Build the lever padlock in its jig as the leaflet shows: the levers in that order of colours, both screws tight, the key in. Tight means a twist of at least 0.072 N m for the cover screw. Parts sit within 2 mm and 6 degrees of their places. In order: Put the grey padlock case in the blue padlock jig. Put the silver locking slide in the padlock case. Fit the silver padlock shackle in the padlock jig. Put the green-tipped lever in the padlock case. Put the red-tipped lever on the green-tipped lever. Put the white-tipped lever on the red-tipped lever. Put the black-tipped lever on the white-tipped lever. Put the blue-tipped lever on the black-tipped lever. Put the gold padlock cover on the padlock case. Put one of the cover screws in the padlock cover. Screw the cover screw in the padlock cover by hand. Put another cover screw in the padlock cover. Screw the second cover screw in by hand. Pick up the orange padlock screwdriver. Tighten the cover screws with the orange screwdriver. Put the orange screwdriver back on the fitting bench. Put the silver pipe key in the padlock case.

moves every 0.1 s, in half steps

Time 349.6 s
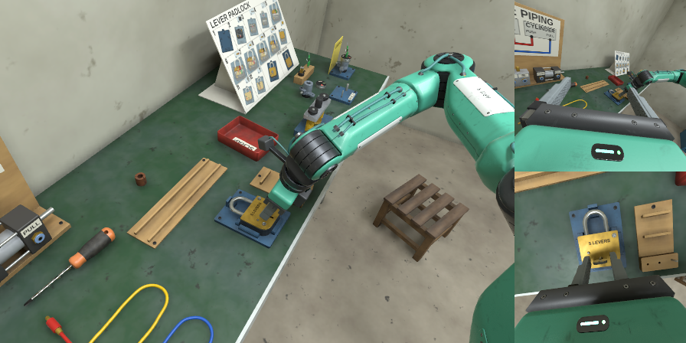C545 R517653377470594516548500588039e610589419 L478588268479506597596486522110e524663181

R502498498
hold
hold
hold
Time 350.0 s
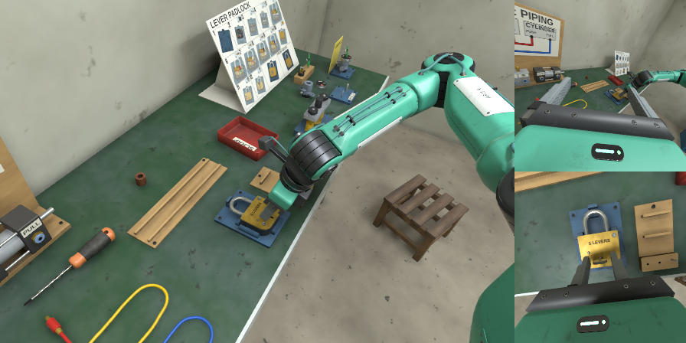C545 R517654377470594516548500588039e610589419 L478588268479506597596486522110e524663181

R502494498
R500480498
R502462498502500500504
R506436495
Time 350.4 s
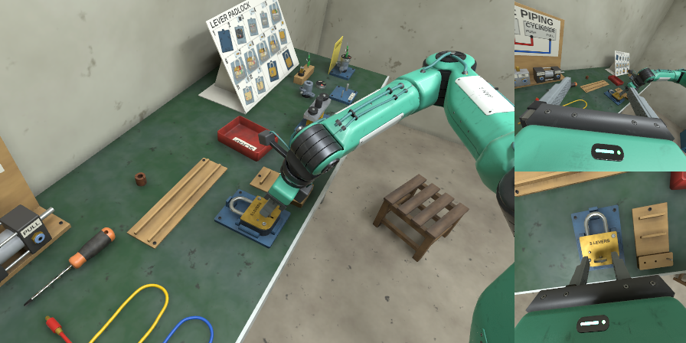C545 R517648377470594517548500588043e610588419 L478588268479506597596486522110e524663181

R511416493500500500524
R519410488
R523414486500500500513
R519436488
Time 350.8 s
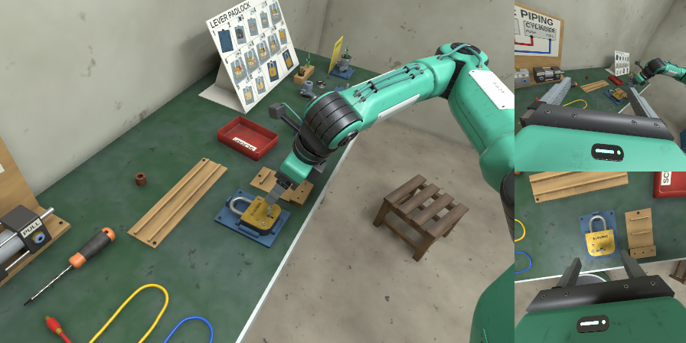C545 R521631374470594516547500588076e613583419 L478588268479506597596486522110e524663181

R513454493500500500503
R508472495
R504484496
R502492496
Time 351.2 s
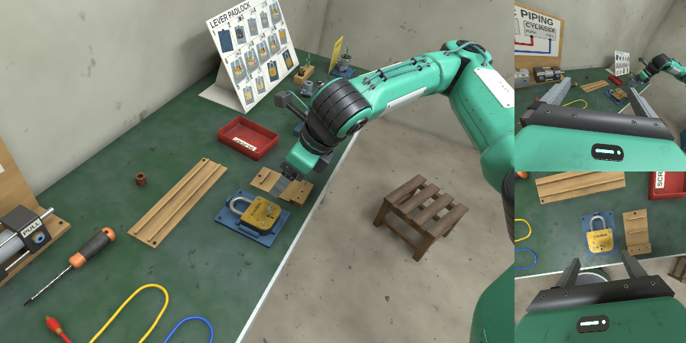C545 R522626374470594516547500588079e614582419 L478588268479506597596486522110e524663181

hold
hold
hold
hold
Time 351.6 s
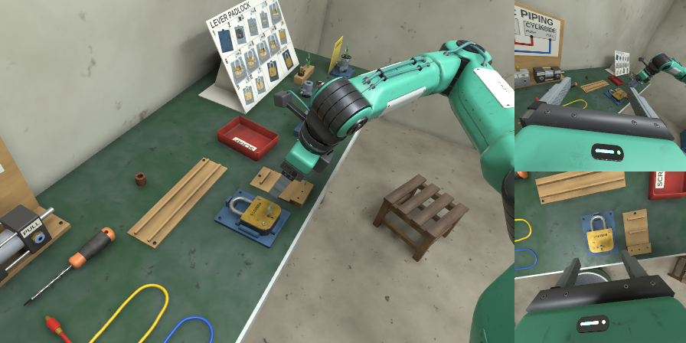C545 R522626374470594516547500588079e614582419 L478588268479506597596486522110e524663181

hold
hold
hold
hold
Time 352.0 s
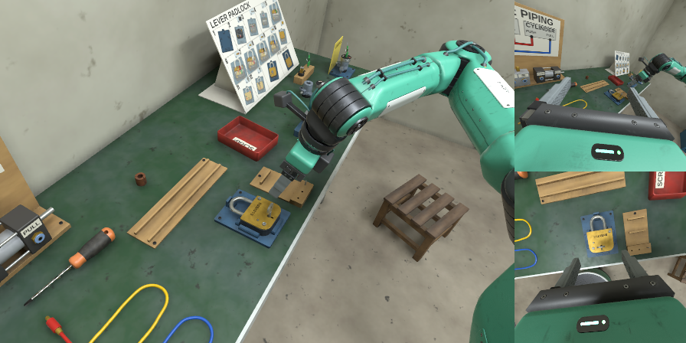C545 R522626374470594516547500588079e614582419 L478588268479506597596486522110e524663181

done
